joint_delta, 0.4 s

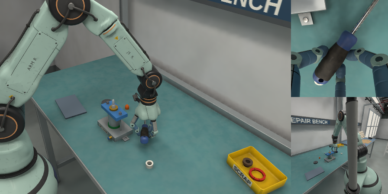R joints 20 24 113 4 36 16, 410 -153 914, 0 0 -100, 77 -63 0, 28, tips 0 -30 147, 15 11 144, -14 11 143. Torso joints 278. Base. Camera -123 -710 1591, 57 61 -55, 74 -67 3

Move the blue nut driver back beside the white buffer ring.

R520483531507493712485t500521492i498486495m502486496
